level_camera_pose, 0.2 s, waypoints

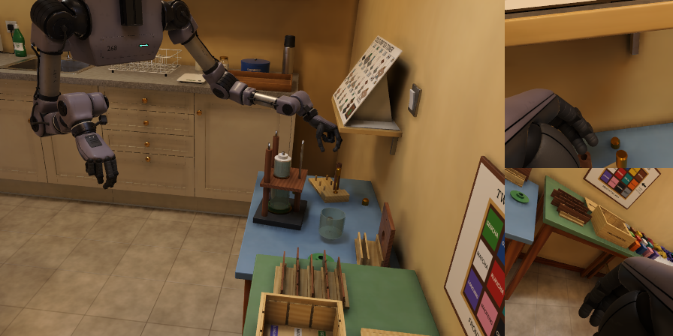R -388 541 1088, -1 100 -5, 77 -2 -64, 24, tips 15 27 125, 22 66 125, 5 66 125, -11 40 66, -27 38 60. L 330 595 1574, 10 87 -49, -99 5 -11, 34, tips 15 -22 125, 23 -71 126, 5 -71 126, -11 -40 66, -27 -37 60. Base. Camera 792, 2 40 91, 100 -5 0
R403635522499600495577498436024t500500500i500500500m500500500r500500500l500500500 L582649643510587451401505489034t500500500i500500500m500500500r500500500l500500500 B500500500

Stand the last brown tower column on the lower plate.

R403635522499600495577498436023m500501500 L590655645511588453402501481033r500499500
